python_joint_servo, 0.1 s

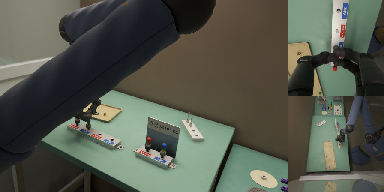R joints 15 130 -5 134 -69 35 0, 422 -527 69, 1 -1 -100, -69 72 -1, 0, tips 0 -5 154, 15 3 156, -15 3 157. Torso joints 433. Base. Camera -394 -479 501, 88 -30 -37, -28 -95 9
arm.servo_j([0.262, 2.276, -0.096, 2.338, -1.197, 0.608, -0.007])
arm.gripper.move(0.000)
arm.move_thumb(0.000, -0.005, 0.154)
arm.move_index(0.015, 0.003, 0.156)
arm.move_middle(-0.015, 0.003, 0.157)
torso.move(0.433)
base.move(0.000, 0.000, 0.000)

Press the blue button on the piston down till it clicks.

arm.servo_j([0.258, 2.260, -0.107, 2.346, -1.190, 0.586, 0.000])
arm.move_thumb(0.000, 0.007, 0.148)
arm.move_index(0.015, -0.007, 0.152)
arm.move_middle(-0.015, -0.007, 0.151)
torso.move(0.432)
